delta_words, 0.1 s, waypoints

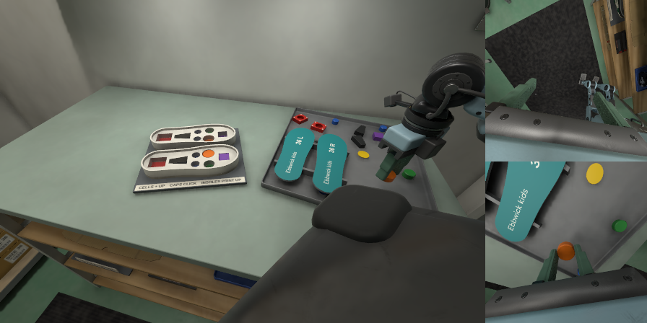R 334 342 326, 0 100 -1, 92 1 39, 32. L -515 104 -225, 0 100 0, 75 0 66, 110. Base. Head -41 44. Camera 425, 0 69 72, 100 0 0

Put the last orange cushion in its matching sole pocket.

R left 50 away 22 cw 2 close 5 L right 0 B500500500 E503500
